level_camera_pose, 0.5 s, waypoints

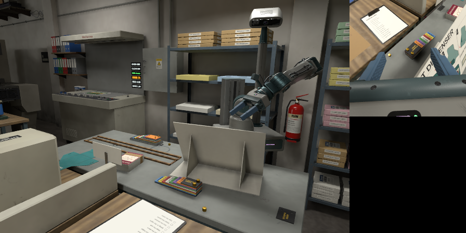R 263 202 919, -80 57 -19, -24 0 97, 80. Base. Camera 539, 0 23 97, 100 -1 0
R566551480420557481476500597080 B500500500

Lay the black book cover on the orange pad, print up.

R590561455434556450440500580080
